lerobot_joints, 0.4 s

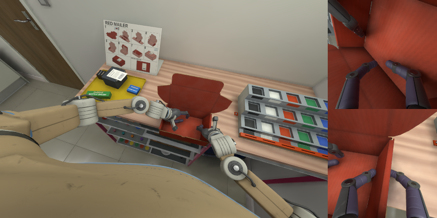R joints 11 17 -58 96 26 -57 116, 417 -116 907, 66 12 -74, 17 -99 -1, 27, tips 0 -23 145, 0 21 146. L joints 39 19 -73 78 -26 -25 49, 430 11 904, 38 -56 -73, -41 61 -68, 18, tips 0 16 144, 0 -19 146. Torso joints 675. Base. Head 17 57. Camera 77 21 1531, 52 16 -84, 29 -96 0
{"right_j1.pos": 10.6, "right_j2.pos": 16.6, "right_j3.pos": -57.7, "right_j4.pos": 95.8, "right_j5.pos": 26.2, "right_j6.pos": -56.6, "right_j7.pos": 116.4, "right_grip.pos": 22, "right_thumb_x.pos": 0.0, "right_thumb_y.pos": -22.6, "right_thumb_z.pos": 145.2, "right_index_x.pos": 0.0, "right_index_y.pos": 21.2, "right_index_z.pos": 145.7, "left_j1.pos": 38.9, "left_j2.pos": 19.1, "left_j3.pos": -72.6, "left_j4.pos": 77.8, "left_j5.pos": -25.6, "left_j6.pos": -24.9, "left_j7.pos": 49.1, "left_grip.pos": 15, "left_thumb_x.pos": 0.0, "left_thumb_y.pos": 15.7, "left_thumb_z.pos": 143.7, "left_index_x.pos": 0.0, "left_index_y.pos": -19.3, "left_index_z.pos": 146.1, "t1.pos": 674.8, "forward.pos": 0.0, "left.pos": 0.0, "turn_left.pos": 0.0, "pan.pos": 17.1, "tilt.pos": 57.3}

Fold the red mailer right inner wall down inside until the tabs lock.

{"right_j1.pos": 10.4, "right_j2.pos": 17.1, "right_j3.pos": -57.0, "right_j4.pos": 96.5, "right_j5.pos": 25.4, "right_j6.pos": -56.8, "right_j7.pos": 116.5, "right_grip.pos": 0, "right_thumb_x.pos": 0.0, "right_thumb_y.pos": 4.5, "right_thumb_z.pos": 133.6, "right_index_x.pos": 0.0, "right_index_y.pos": -13.4, "right_index_z.pos": 128.6, "left_j1.pos": 38.2, "left_j2.pos": 18.4, "left_j3.pos": -73.4, "left_j4.pos": 75.1, "left_j5.pos": -24.3, "left_j6.pos": -23.5, "left_j7.pos": 47.6, "left_grip.pos": 46, "left_thumb_x.pos": 0.0, "left_thumb_y.pos": 55.7, "left_thumb_z.pos": 148.7, "left_index_x.pos": 0.0, "left_index_y.pos": -19.3, "left_index_z.pos": 146.0, "t1.pos": 674.1, "forward.pos": 0.0, "left.pos": 0.0, "turn_left.pos": 0.0, "pan.pos": 17.1, "tilt.pos": 57.2}
